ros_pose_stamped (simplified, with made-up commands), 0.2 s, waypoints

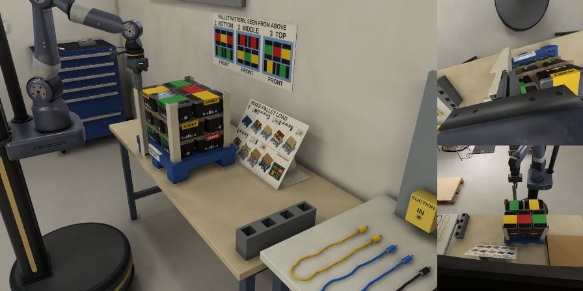R 394 -206 426, 0 -1 -100, -7 100 -1, 3. Base. Camera 11 -1602 841, 42 79 -44, 88 -48 -2
pose: {position: {x: 0.3940, y: -0.2064, z: 0.4259}, orientation: {x: 0.036, y: -0.999, z: 0.005, w: 0.002}}
gripper: {position: 0.0031}
base: {forward: 0.0000, left: 0.0000, turn_left: 0.000}

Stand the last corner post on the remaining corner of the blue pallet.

pose: {position: {x: 0.4010, y: -0.1430, z: 0.4267}, orientation: {x: 0.040, y: -0.999, z: 0.002, w: -0.001}}
gripper: {position: 0.0001}
base: {forward: 0.0000, left: 0.0001, turn_left: 0.000}
